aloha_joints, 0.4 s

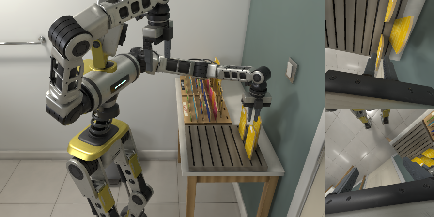R joints 155 11 -102 84 -28 100 -109, 279 1 558, 0 0 -100, 0 100 0, 110. L joints 70 39 -52 64 64 -104 -46, 556 335 214, 0 0 -100, 88 47 -1, 19. Torso joints 459. Base. Camera 711 -758 927, -41 74 -54, 88 48 -1
[1.218, 0.678, -0.907, 1.109, 1.126, -1.820, -0.796, 0.17, 2.701, 0.198, -1.785, 1.465, -0.481, 1.748, -1.899, 1.00, 0.459, 0.000, 0.000, 0.000]

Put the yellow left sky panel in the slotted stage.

[1.223, 0.626, -0.922, 1.048, 1.102, -1.789, -0.802, 0.17, 2.701, 0.199, -1.785, 1.466, -0.480, 1.748, -1.899, 1.00, 0.459, 0.000, 0.000, 0.000]
